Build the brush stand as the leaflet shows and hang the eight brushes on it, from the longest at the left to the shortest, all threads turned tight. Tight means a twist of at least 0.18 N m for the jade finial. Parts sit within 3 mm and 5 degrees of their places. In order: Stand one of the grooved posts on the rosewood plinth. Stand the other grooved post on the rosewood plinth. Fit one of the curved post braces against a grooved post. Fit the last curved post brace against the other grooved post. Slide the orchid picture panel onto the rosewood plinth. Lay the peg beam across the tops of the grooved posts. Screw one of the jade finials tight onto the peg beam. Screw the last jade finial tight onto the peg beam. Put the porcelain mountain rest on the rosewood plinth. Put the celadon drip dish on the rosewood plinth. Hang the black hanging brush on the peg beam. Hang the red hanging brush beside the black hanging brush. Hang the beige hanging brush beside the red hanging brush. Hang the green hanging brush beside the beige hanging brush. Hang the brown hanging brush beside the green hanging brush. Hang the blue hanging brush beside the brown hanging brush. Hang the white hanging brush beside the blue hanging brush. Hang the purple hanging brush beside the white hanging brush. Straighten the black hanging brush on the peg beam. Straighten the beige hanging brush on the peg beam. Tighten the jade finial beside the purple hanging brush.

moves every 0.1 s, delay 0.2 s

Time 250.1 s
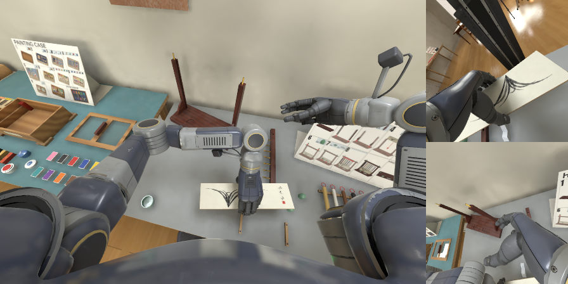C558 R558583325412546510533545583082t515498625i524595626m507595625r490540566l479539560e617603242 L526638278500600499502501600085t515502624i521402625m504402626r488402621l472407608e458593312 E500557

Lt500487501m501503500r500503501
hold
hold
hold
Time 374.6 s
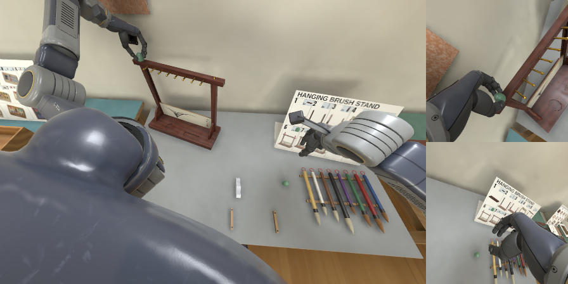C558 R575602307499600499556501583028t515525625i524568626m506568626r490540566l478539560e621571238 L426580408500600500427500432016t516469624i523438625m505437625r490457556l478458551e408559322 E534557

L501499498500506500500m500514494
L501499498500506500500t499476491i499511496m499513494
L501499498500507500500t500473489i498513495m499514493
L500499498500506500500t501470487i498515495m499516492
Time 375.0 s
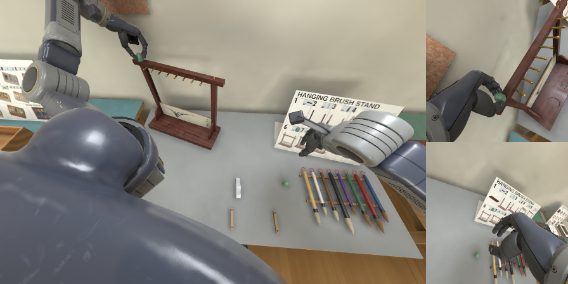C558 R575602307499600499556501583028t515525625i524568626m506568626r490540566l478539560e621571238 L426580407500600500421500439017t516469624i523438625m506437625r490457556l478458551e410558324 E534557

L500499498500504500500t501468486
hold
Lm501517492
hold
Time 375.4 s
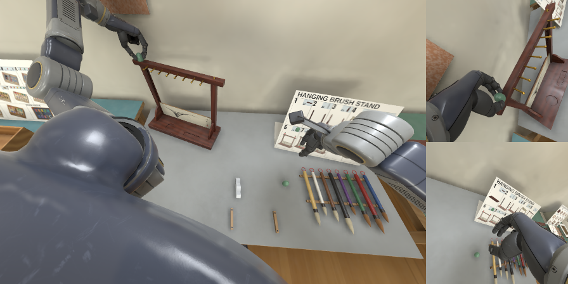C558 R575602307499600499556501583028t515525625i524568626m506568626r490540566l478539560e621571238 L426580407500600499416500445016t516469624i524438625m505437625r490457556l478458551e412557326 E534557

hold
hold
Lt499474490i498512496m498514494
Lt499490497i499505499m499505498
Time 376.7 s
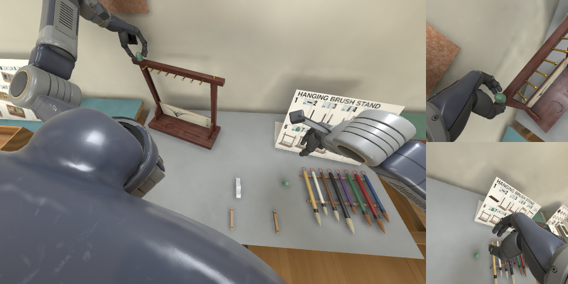C558 R575602307499600499556501583028t515525625i524568626m506568626r490540566l478539560e621570238 L426580407500600500440499420028t516475624i524433625m507431626r490459560l478461554e406558320 E534557

Lt500494500i500505500m500506500
L500500499t500500499i500505500m500506500
L499500498500500500500t501498500i500501500m500502500
Lt501486496i499505498m499505497r500500499l501499499
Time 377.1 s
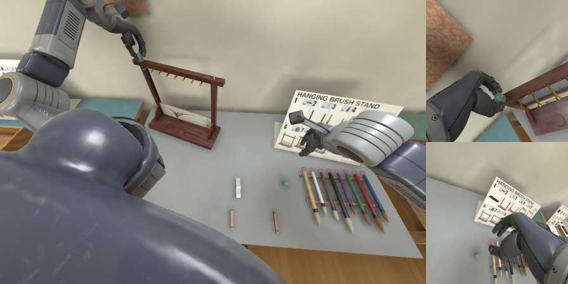C558 R575603307499600499556501583028t515525625i524568626m506568626r490540566l478539560e621571238 L426580408500600500470500405020t515472625i524438626m507437626r490460566l478461559e401558314 E534557

L500500498t503472491i498510496m499510495r500500497l501499498
Lt504465485i497515494m499516492l501500497
Li497516494r500500497l500500497
L500500499500506500500m499517492r500500497
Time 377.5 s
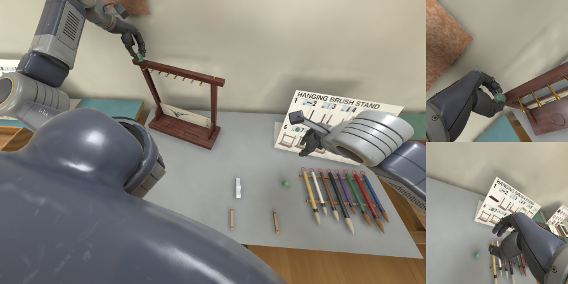C558 R575602307499600499556501583028t515525625i524568626m506568626r490540566l478539560e621571239 L426580408500600500470500405017t514469624i524438625m506437625r490460564l479460558e401558313 E534557

L500500499500513500500r500500497l501499498
L500500499500517500500t504468486m500517492r500500497l501499498
L501500499500517500500
L501500498500513500500t501468486i498517493m501515493r500499497l500500498
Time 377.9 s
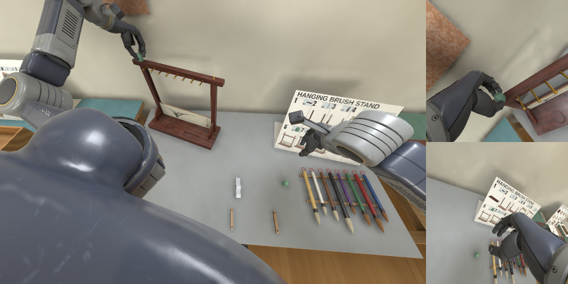C558 R575602307499600500556501583028t515525625i524568626m506568626r490540566l478539560e621571239 L426580408500600500455500411016t517469624i523438625m505438625r490460560l479460554e403559316 E534557

L501500498500509500500
L501500498500507500500
L501500498500507500500t499468486r499499498l500499499
L501500498500506500500
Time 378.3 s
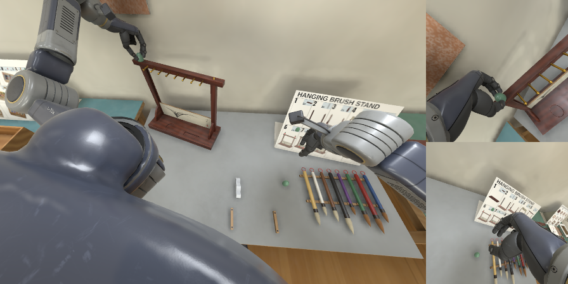C558 R575602307499600499556501583028t515525625i524568626m506568626r490540566l478539560e621571239 L426580408500600500443500418016t518469624i523438625m506438625r490459558l479460552e404560318 E534557

L502500499500506500500
L502500499500507500500t498468486i498517494r500498499l500499499
L501500498500507500500
L501500498500506500500
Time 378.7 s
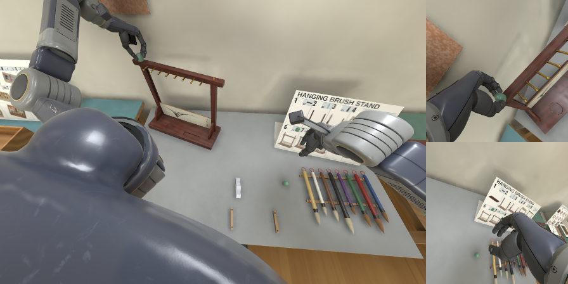C558 R575602307499600500556501583028t515525625i524568626m506568626r490540566l478539560e621571238 L426580408500600500436500423016t518469624i523438625m506438625r490458556l478459551e406559319 E534557

L502500498500506500500
L502500498500507500500
L502500498500507500500t497468486
L502500498500506500500
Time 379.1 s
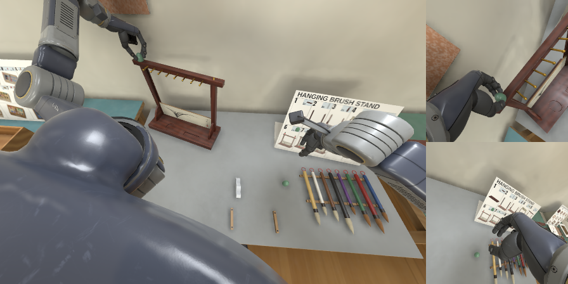C558 R575602307499600499556501583028t515525625i524568626m506568626r490540566l478539560e621571238 L426580408500600500430500429016t518469624i525438625m506438625r490457556l478458551e407559321 E534557

L502500498500506500500
L502500499500507500500
L502500499500507500500t496468486
L502500498500507500500
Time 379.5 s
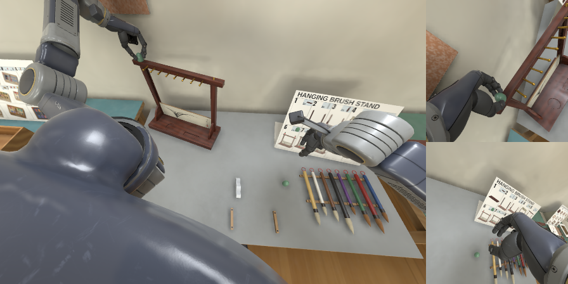C558 R575602307499600499556501583028t515525625i524568626m506568626r490540566l478539560e621571238 L426580408500600500423500436016t518469624i525438625m506438625r490457556l478458551e409558323 E534557

L502500498500507500500
L502500498500507500500
L502500498500506500500t495468486
L502500498500505500500
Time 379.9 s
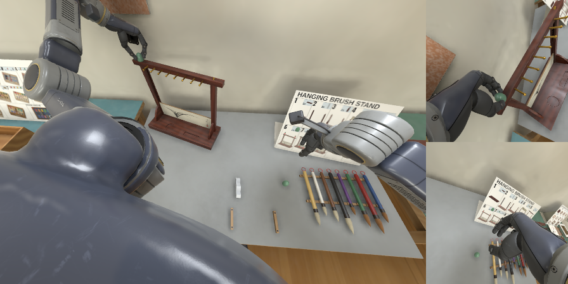C558 R575602307499600499556501583028t515525625i524568626m506568626r490540566l478539560e621571238 L426580408500600500419500442016t518469624i525438625m506438625r490457556l478458551e411557325 E534557

hold
hold
L500499498500500500500t494468486
hold
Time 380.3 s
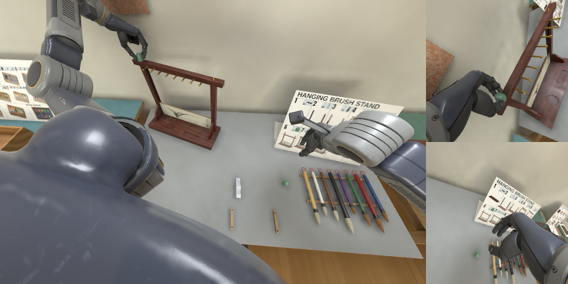C558 R575602307499600499556501583028t515525625i524568626m506568626r490540566l478539560e621571238 L426580408500600500416500446016t517469624i525438625m506438625r490457556l478458551e412557326 E534557

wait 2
L502499498t498472489i497515495m500513494
L502500498500502500500t496487496i499507498m500506498
Lt500501500i500499500m500499500
Lt500501500i500498500m500498500
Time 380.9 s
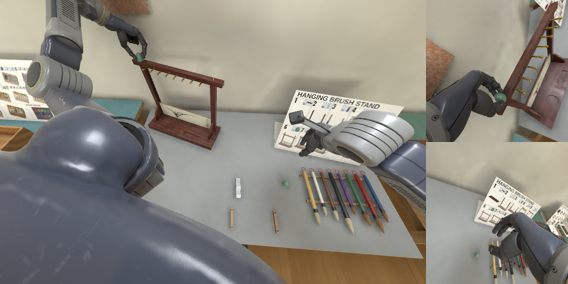C558 R575602307499600499556501583028t515525625i524568626m506568626r490540566l478539560e621571238 L426580408500600500417500445016t517469624i525438625m506438625r490457556l478458551e412557326 E534557

Lt500502500i500497500m500497500
L501500498500498500500t499503500i500496500m500496500
L500499498500488500500t499504500i500496500m500495500r500501502l500501501
L500498498500478500500t498503500i499497500m500497500r500502506l501502505
